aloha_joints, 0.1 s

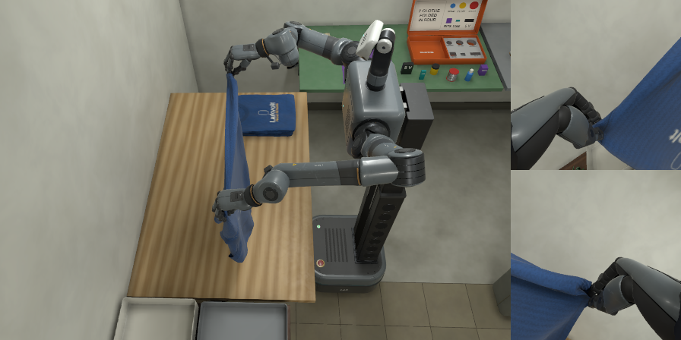R joints 69 54 -38 131 36 -99 69, 555 -78 708, 48 1 -88, 88 2 48, 0, tips 15 39 124, 24 52 125, 6 50 126, -13 48 121. L joints 27 136 -32 121 106 -22 27, 544 447 614, 27 0 -96, -96 -2 -27, 2, tips 14 -35 124, 24 -54 125, 6 -55 126, -13 -47 121. Torso joints 896. Base. Camera 371 1103 1758, 6 -58 -81, -100 -4 -5
[0.480, 2.370, -0.565, 2.115, 1.853, -0.377, 0.475, 0.03, 0.014, -0.035, 0.124, 0.024, -0.054, 0.125, 0.006, -0.055, 0.126, -0.013, -0.047, 0.121, 1.205, 0.940, -0.660, 2.286, 0.628, -1.733, 1.201, 0.00, 0.015, 0.039, 0.124, 0.024, 0.052, 0.125, 0.006, 0.050, 0.126, -0.013, 0.048, 0.121, 0.896, 0.000, 0.000, 0.000]

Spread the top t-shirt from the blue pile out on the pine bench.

[0.512, 2.392, -0.597, 2.130, 1.881, -0.369, 0.451, 0.00, 0.020, -0.067, 0.110, 0.023, -0.036, 0.117, 0.006, -0.043, 0.120, -0.012, -0.047, 0.121, 1.208, 0.942, -0.650, 2.303, 0.636, -1.749, 1.202, 0.01, 0.021, 0.070, 0.110, 0.023, 0.034, 0.117, 0.006, 0.040, 0.120, -0.013, 0.047, 0.121, 0.896, -0.011, 0.000, 0.000]
